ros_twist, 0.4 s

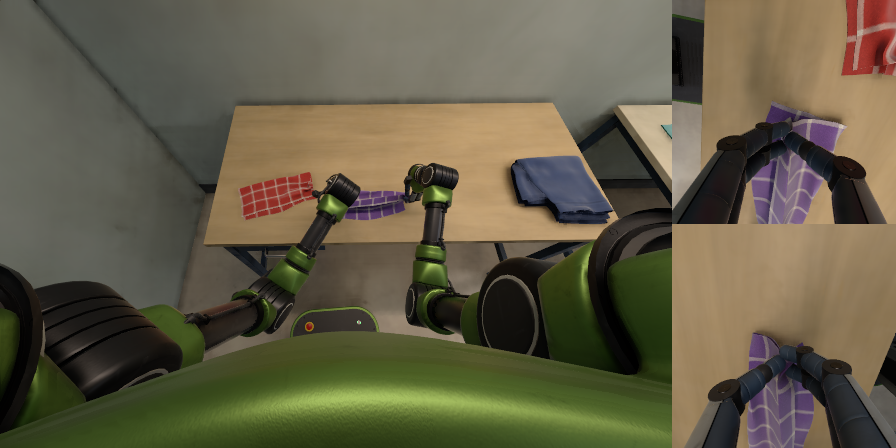R 551 -313 886, 5 1 -100, -99 -12 -5, 0, tips 0 -7 145, 12 4 147, -12 8 147. L 530 -44 887, 5 1 -100, 100 8 5, 0, tips 0 10 144, 12 -2 146, -12 -3 146. Base. Camera 94 -6 1661, 42 -3 -91, -8 -100 0

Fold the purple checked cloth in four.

right_twist: {linear: {x: -0.004, y: -0.005, z: -0.059}, angular: {x: -0.02, y: 0.10, z: 0.07}}
right_gripper: {position: 0.000}
right_thumb: {thumb_x: 0.000, thumb_y: 0.000, thumb_z: 0.000}
right_index: {index_x: 0.000, index_y: 0.000, index_z: 0.000}
right_middle: {middle_x: 0.000, middle_y: 0.000, middle_z: 0.000}
left_twist: {linear: {x: 0.015, y: -0.010, z: 0.001}, angular: {x: 0.00, y: -0.02, z: -0.05}}
left_gripper: {position: 0.000}
left_thumb: {thumb_x: 0.000, thumb_y: 0.000, thumb_z: 0.000}
left_index: {index_x: 0.000, index_y: 0.000, index_z: 0.000}
left_middle: {middle_x: 0.000, middle_y: 0.000, middle_z: 0.000}
cmd_vel: {linear: {x: 0.000, y: 0.000}, angular: {z: 0.000}}
